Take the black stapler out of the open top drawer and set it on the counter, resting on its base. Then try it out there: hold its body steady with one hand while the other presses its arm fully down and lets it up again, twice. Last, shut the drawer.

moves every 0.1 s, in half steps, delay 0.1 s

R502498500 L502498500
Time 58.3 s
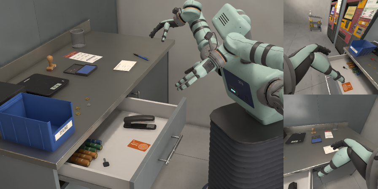C529 R513637641443573463449504586081t513490603i518589604m503590605e561625707 L530634524428560535539492592081t513510603i518411604m503411605e626613482

R504490501e518484500 L504488501e508484510
R507472504500500502500e551454501 L507472504500500502500e527450528
R511454506e567428500 L511454504e538422543
R511446504e565416493 L512444502500500502500e539412549
R506448501e555416489 L506446499e531416547
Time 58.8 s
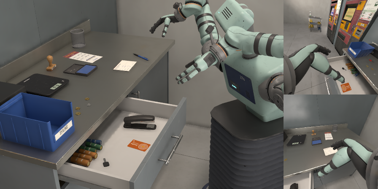C529 R514628642442573463449504586081t513490603i518589604m503590605e575611706 L532625525428559535539493592081t513510603i518411604m503411605e634599490

R498456500e541424488 L498456498e519424543
R494464499e533428489 L495464497e514428540
R495472497e529430488 L495472497500500498500e507434532
R498482498e523438487 L498484498e498450518
R500494500e512466490 L500498498e493480505
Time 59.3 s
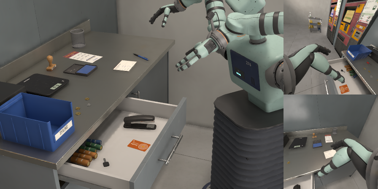C529 R513619641443573463449504586081t513490603i518589604m503590605e585590702 L530616524428560535539493592081t513510603i518411604m503411605e638580499

Re503492495 Le494500499
hold
R500496500500500500500 L500494500
L504494501500500500500
R506498499497500497500t500505501i500495501m500495500 L506494501
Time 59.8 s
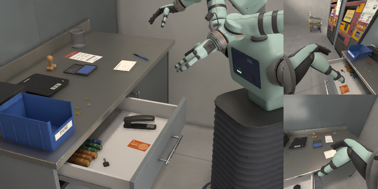C529 R512620641443573463449504586081t513490603i518589604m503590605e585590702 L530617524428560535539492592081t513510603i518411604m503411605e637580499

R506506493491500492500t500510501i500490501m500489500e469514510
R503518484485500485500t500511501i500488501m500488500e452522514
R500528480478500479500t500513500i500488500m500488500e452522512
R501534478474500476500i500494500
R503534476474500476500t500509500i500495500m500497500
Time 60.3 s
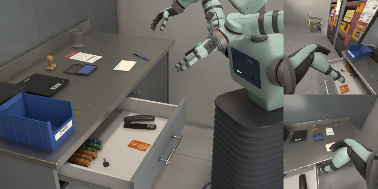C529 R513626636454574451452526584057t513505605i518574606m503575605e575595705 L530617524428560535539492592081t513510603i518411604m503411605e637580499

R505534477472500476500t500502500i500499500m500499500
R505534477472500476500t500503500i500499500m500499500
R505534477475498474500t501517498i500490499m500493499
R503536476475498474500t500501500i500499500m500498500e463534511
R503536476472500476500t500504500i500496500m500497500
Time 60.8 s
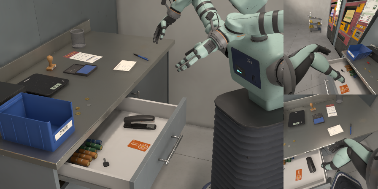C529 R514637629472568432461557573039t513517604i518567605m504570605e564604708 L530617524428560535539492592081t513510603i518411604m503411605e637580499

R503536476472500476500t499492500i500503500
R503536476475500474500t500495500
R505534475475500474500
R505532475472500476500
R505532475472502476500
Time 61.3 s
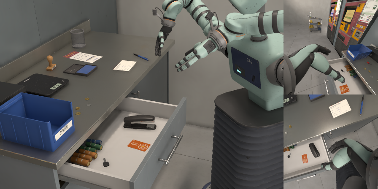C529 R515647621487553416479581554047t513510604i518570605m504569605e558611710 L530617524428560535539492592081t513510603i518411604m503411605e637580499

R505530475474504476500
R503526474475504474500
R504524472475504474500
R504520470477506475500
R505514468477508475500
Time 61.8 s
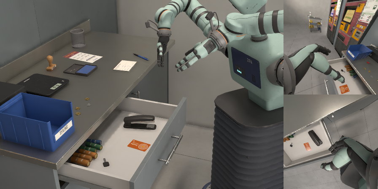C529 R515655613494533406503594533048t513509604i518570605m504569605e553617710 L530617524428560535539492592081t513510603i518411604m503411605e637580499

R505512468477510475500
R505510468477512475500
R505504466477512475500
R505502466479512473500
R503502466479512473500
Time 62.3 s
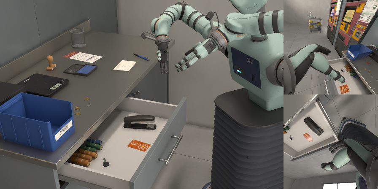C529 R516657603489514402530595510048t513509604i518570605m504569605e546627709 L530617524428560535539492592081t513510603i518411604m503411605e638580499

R504502464479512475500e475536491
R504500464479514475500
R505500466479514473500
R505502466479512473500
R505502466479512475500
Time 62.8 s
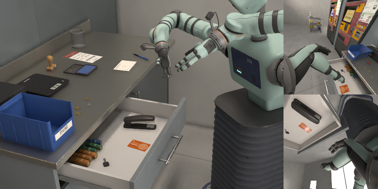C529 R516658593479498402553584487048t513509604i518570605m504569605e540637707 L530617524428560535539492592081t513510603i518411604m503411605e638580499

R503500466479514473500
R501502467481516473500
R500502469483516474500
R500502473483516472500
R497502475485518472500
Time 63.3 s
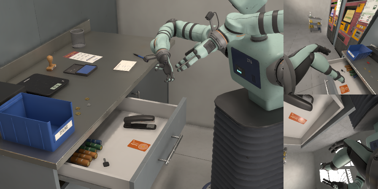C529 R514658585463488408569563464048t513509604i518570605m504569605e536647703 L530617524428560535539492592081t513510603i518411604m503411605e638580499

R494502478487520475500
R494500480487520475500
R492502482489520473500
R489504483493520474500
R491502486493518474500
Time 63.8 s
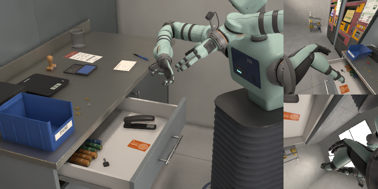C529 R511660579443491418573539444048t513509604i518570605m504569605e532644699 L530617524428560535539492592081t513510603i518411604m503411605e638580499

R490500488493518474500
R488502489493520474500
R486502489495520476500
R486502489495520474500
R486502489495520474500
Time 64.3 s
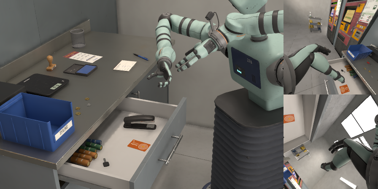C529 R506662576428502431569517429048t513509604i518570605m504569605e527633693 L530617524428560535539492592081t513510603i518411604m503411605e638580499

R488504489495520476500
R488504491495520476500
R488502491497518475500
R490502492497518477500
R491504492497518477500
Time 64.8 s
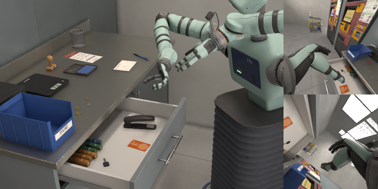C529 R502664574419517445556499417048t513509604i518570605m504569605e524631687 L530617524428560535539492592081t513510603i518411604m503411605e638580499

R493506494497518477500
R497508495499518477500
R498508498501516478500
R500508500501516478500
R502510502503516478500
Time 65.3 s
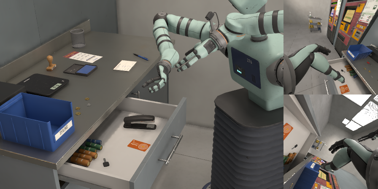C529 R500667574417536458540487409048t513509604i518570605m504569605e521630682 L530617524428560535539492592081t513510603i518411604m503411605e638580499

R503512503504514480500e494486482
R503514503502512480500
R505512505504512480500
R507514508507514479500
R509514508507512479500
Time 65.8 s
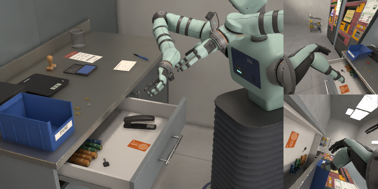C529 R501673575421553471525484404048t513509604i518570605m504569605e520627679 L530617524428560535539492592081t513510603i518411604m503411605e638580499

R509516508504512480500
R509516508506512481500
R509516508506510481500
R509516508506510481500
R509516508506510481500
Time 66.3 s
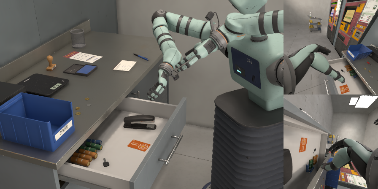C529 R503679578430569482512486402048t513509604i518570605m504569605e519625677 L530617524428560535539492592081t513510603i518411604m503411605e638580499

R509516508506510481500
R509516508506512481500
R508516510506512483500
R508516510506510483500
R509516508506510481500
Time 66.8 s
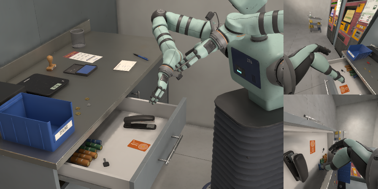C529 R505684580442581493499490400048t513509604i518570605m504569605e519624675 L530617524428560535539492592081t513510603i518411604m503411605e638580499

R507516508506510481500
R507516508506510483500e497490485
R509516508506510483500 Le496500501
R502520509506510483500
R492526510506510483500
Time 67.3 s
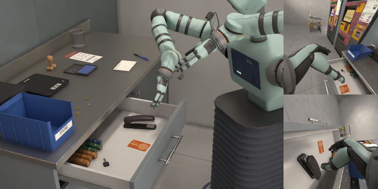C529 R506690583457590502488497401048t513509604i518570605m504569605e518622672 L530616524428560535539492592081t513510603i518411604m503411605e638580499

R485534513505508485500
R474530509
R474522505
R489510504
R500500502
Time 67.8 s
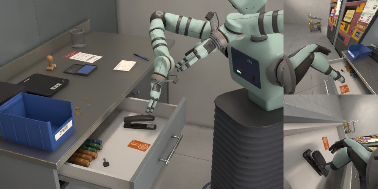C529 R501698585463593506485500401048t513509604i518570605m504569605e517625672 L530617524428560535539492592081t513510603i518411604m503411605e638580499

hold
hold
hold
hold
R502494500
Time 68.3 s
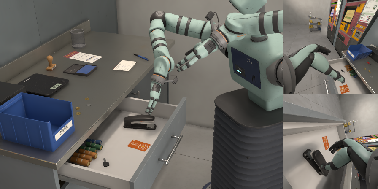C529 R501698585463593506485500401048t513509604i518570605m504569605e517625672 L530617524428560535539492592081t513510603i518411604m503411605e638580499

hold
hold
hold
R485510501
R471522502
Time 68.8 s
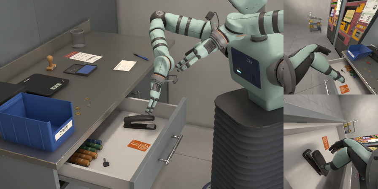C529 R500699585463593506485500401048t513509604i518570605m504569605e517626672 L530617524428560535539492592081t513510603i518411604m503411605e638580499

R471526504500498500500
R474526505
R481526504
R487522501
R487522501
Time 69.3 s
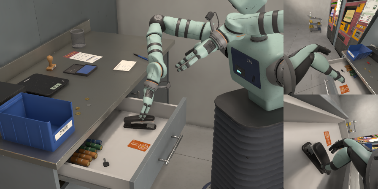C529 R493707586463593506485500401048t513509604i518570605m504569605e516631671 L530617524428560535539492592081t513510603i518411604m503411605e638580499

R487522501t500503500i500497500m500497500
R489524504t500505500m500499500
R491520502t501514499i500492500m500496500
R496512501t500503500i500498500m500499500
Rt500498500
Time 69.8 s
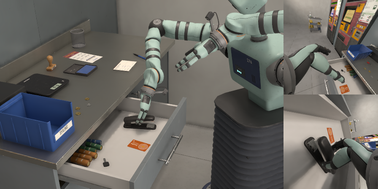C529 R490713586463593505485500401035t513518604i518564605m504566605e515635670 L530617524428560535539492592081t513510603i518411604m503411605e638580499

Rt499494500i500503500
Rt499501500i500497500m500497500
Rt500509500i500491500m500491500
Rt500511500i500488500m500488500
Rt500505500i500497500m500498500
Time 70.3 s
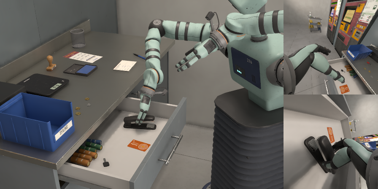C529 R490713586463593505485500401028t513519605i518558605m504560606e515635670 L530617524428560535539492592081t513510603i518411604m503411605e638580499

Rt501515496i500493498m500497498
Rt503529489i499485494m500492496
Rt504534484i499480492m500487495
Rt503528486m500487495
Rt503529486i500478491m500485494
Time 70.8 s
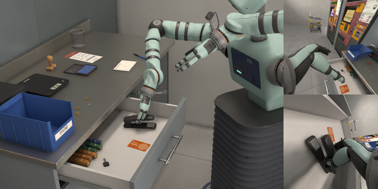C529 R490713586463593505485500401016t514528602i517554604m503558604e515635670 L530617524428560535539492592081t513510603i518411604m503411605e638580499

hold
Rm501487495
hold
hold
R504494501t502528487i504479492m500490496
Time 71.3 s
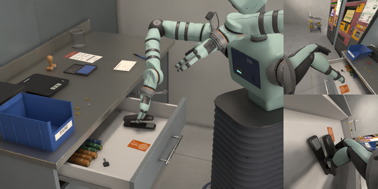C529 R490713586463593505485500401015t514527603i513554603m504555604e515635670 L530617524428560535539492592081t513510603i518411604m503411605e638580499

hold
Rt501527488i501480493
Rt504525489i494485494
Rt505520492i493489496m500490496
Rt506513496i495492497m500493497
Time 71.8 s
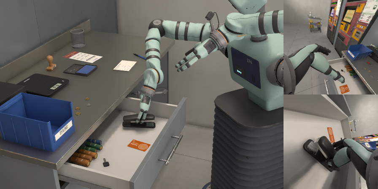C529 R490713586463593505485500401014t509528602i520553604m503556605e515635670 L530617524428560535539492592081t513510603i518411604m503411605e638580499

R506488499t505510498i497492498m500495498
R513476497t505510498
R515460495
R513444495t503513496i499489497
R507432497t502515495i499488496m501495498
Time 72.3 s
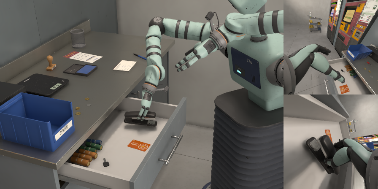C529 R492705585463593505486500401016t513527603i518554605m503555604e516630671 L530617524428560535539492592081t513510603i518411604m503411605e638580499

R504422499t502518493i499486495m501494497
R504416499t503519493
R502414500t503521492i499484494m500492497e518444504 Le496500501
R502414500e518448502
R502416500t503521492e519454506
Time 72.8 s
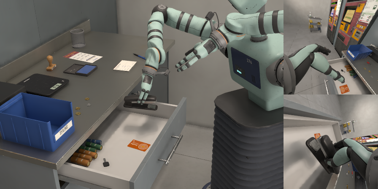C529 R492683585463593505485500401014t513527603i519554604m504554604e521615674 L530617524428560535539492592081t513510603i518411604m503411605e638580499

R502424500
R502440500t503520493i498485495
R502460498t503519493
Rt503518493i498486495m500493497
R502494500t503517494
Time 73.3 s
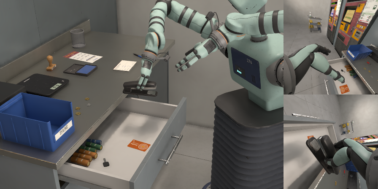C529 R492670585463593505486500401015t513527603i518554604m503554604e524609675 L530617524428560535539492592081t513510603i518411604m503411605e638580499

Rt503516495i499487496m500494498
hold
hold
Rt502516495
R502498500t502515495i500488496
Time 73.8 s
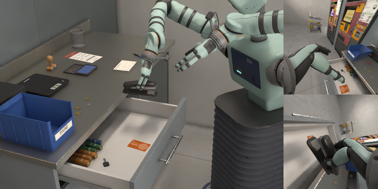C529 R492671585463593505486500401015t513526604i517554604m503554605e524609675 L530617524428560535539492592081t513510603i518411604m503411605e638580499

Rm501495498
Rt501514496i500489497
hold
Rt501515495
R500496502 Lt500498501i500502501m500503500
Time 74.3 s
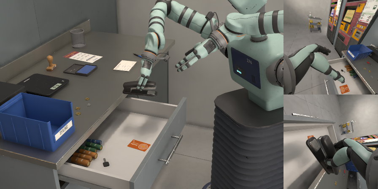C529 R492671585463593505486500401015t513526604i518554605m504554605e524609675 L530617524428560535539492592081t513510603i518411604m503411605e638580499

R482496508500504502500t502514496m500496498 Lt500495501i500505501m500505500
R460496516500506500500 Lm500505500
R436498523498508500500 Lt500494500i500505500m500505500
R421498526496510499500 Lt500494500i500505500m500505500
R414498529498510500500 Lt500495500i500505500m500505500
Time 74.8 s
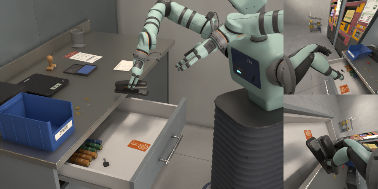C529 R478671590464593506479499402015t513526604i518554605m504554605e523612676 L530617524428560535539492592072t513503604i518419605m503417605e638580499

R412496530498512500500 Lt500494500i500505500m500505500
R412496530498512500500 Lt500494500i500505500m500505500
R414496531498512500500 Lt500494500i500505500m500505500
R420498528498510500500e484522478 Lt500494500i500505500m500505500
R431498524498508500500e485520474 Lt500495500i500505500m500505500
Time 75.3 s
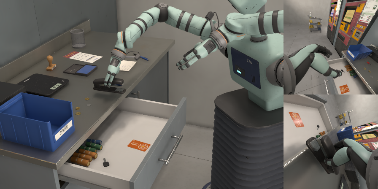C529 R454672598467594508469498405015t513526604i518554605m504554605e520617673 L530617524428560535539492592057t513494604i518426605m504425605e638580499

R454504515498506502500e488520481 Lt500495500i500505500m500505500
R476510509500504502500e492516488 Lt500495500i500505500m500505500
R491514502500502502500e492512488 Lt500495500i500505500m500505500
R500518500 Lt500496500i500505500m500505500
R502518500 Lt500496500i500505500m500505500
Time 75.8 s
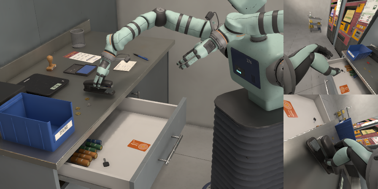C529 R446676600467594508466497406015t513526604i518554605m504554605e518621670 L530617524428560535539492592042t513488604i518434605m504432605e638580499

R504518501 Lt500496500i500505500m500505500
R504510501 Lt500496500i500505500m500505500
Rt502510497i499492497m500497498 Lt500496500i500505500m500505500
Rt501503499i500497499m500499499 Lt500496500i500505500m500505500
R502496498t500499500i500501500m500501500 Lt500496500i500505500m500505500
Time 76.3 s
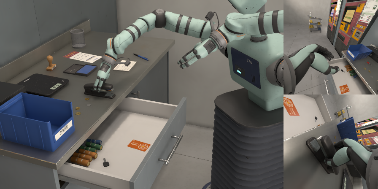C529 R446680601467594508466497406016t513526604i518554604m504555605e517622670 L530617524428560535539492592030t513482604i518441605m504440605e638580499

Rt500499500i500501500m500501500 Lt500496500i500505500m500505500
Rt500499500i500502500m500502500 Lt500496500i500505500m500505500
Rt500498500i500503500m500503500 Lt500496500i500505500m500505500
Rt500494500i500506500m500507500 Lt500496500i500505500m500505500
Rt500486500i500512500m500511500 Lt500496500i500505500m500505500
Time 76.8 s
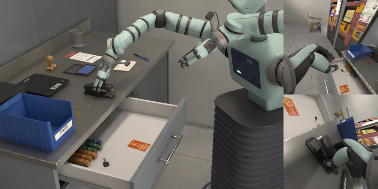C529 R446680600467594508466497406024t513522604i518558605m504558605e517623670 L530617524428560535539492592017t513477605i518448605m504447605e638580499

Rt500485500i500511500m500511500 Lt500496500i500506500m500505500
Rt500490500 Lt499495500i500506500m500505500
Rt500496500 Lt499495500i500506500m500505500
Ri500502501 Lt500495500i500505500m500505500
Lt500495500m500505500
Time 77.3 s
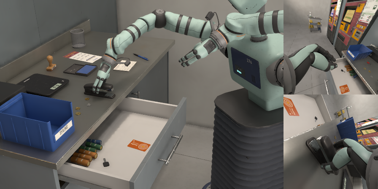C529 R446679600467594508466497406048t513509604i518569605m504569605e517622670 L530617524428560535539492592003t513470605i518456606m504455606e638580499

Lt500495500
Lt500495500
Lt500496499i500503499m500502499
Lt502484493i499510495m500506497
Lt501492497i500505498m500503499
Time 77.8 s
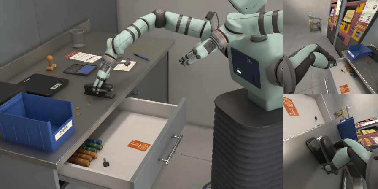C529 R446679600467594508466497406048t513509604i518570606m504569605e517622670 L530617524428560535539492592000t512466604i518459605m504459605e638580499

Lt501496499i500502499m500501500
hold
Lt501498499
hold
hold
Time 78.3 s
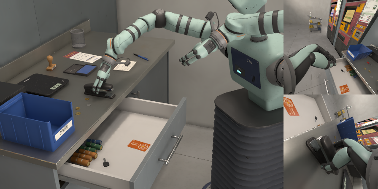C529 R446679600467594508466497406048t513509604i518570606m504569605e517622670 L530617524428560535539492592000t512466604i518458605m504459605e638580499

hold
hold
L504494501
L506494501
hold
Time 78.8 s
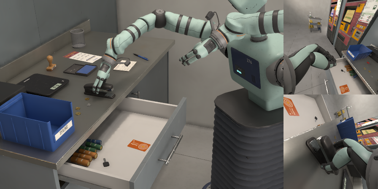C529 R446679600467594508466497406048t513509604i518570606m504569605e517622670 L530616524428560535539492592000t512466604i518458605m504459605e638580499

hold
Lt501496499
R500498502
R486500507498500500500
R471502512494500499500 Lt500497499
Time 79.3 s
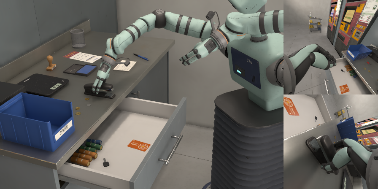C529 R445680601467594508466496406048t513509604i518570606m504569605e517624670 L531616524428560535539492592000t512466604i518458605m504459605e638580499

R462504516494500501500
R459504518494502501500
R464504517494502501500
R470502514494500501500
R484498509496500501500
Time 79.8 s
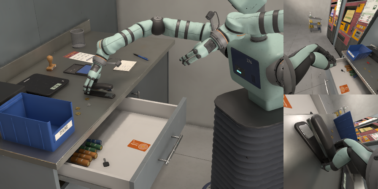C529 R434682605468595502466490406048t513509604i518570606m504569605e515632667 L530616524428560535539492592000t512466604i518458605m504459605e638580499

Lt501496499
hold
Rt500504501i500498500m500498501
Rt500510501i500492500m500492501
Rt500513500i500489499m500488500 Lt501497499
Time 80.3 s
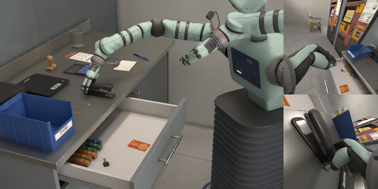C529 R433682606468595501466490407043t513512605i518567606m504567606e514632666 L531616524428560535539492592000t512465604i518458605m504459605e638580499

Rt500512500i500488500m500488500
Rt500502499i499498499m500499499
Rt500505498i499497499m500499499
Rt501510497i499495498m500498498
Rt501512497i500492499m500496499
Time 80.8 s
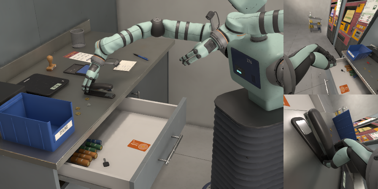C529 R433682606468595501466490407025t513521604i517559605m504559605e514632666 L531616524428560535539492592000t512466604i518458605m504459605e638580499

Ri500493499
R504496499i500492498m500495499
Rt501511497i500492498
hold
Rt501512497
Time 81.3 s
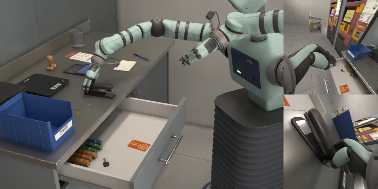C529 R433682606468595501466490407024t513521604i518557605m503558605e514632666 L531616524428560535539492592000t512466604i518458605m504459605e638580499

hold
hold
hold
hold
hold
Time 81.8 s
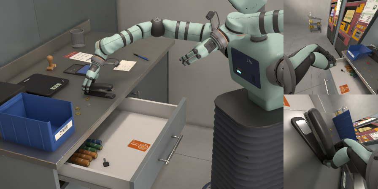C529 R433682606468595501466490407024t513521604i518557605m503558605e514632666 L531616524428560535539492592000t512466604i518458605m504459605e638580499

hold
hold
hold
hold
R502494498
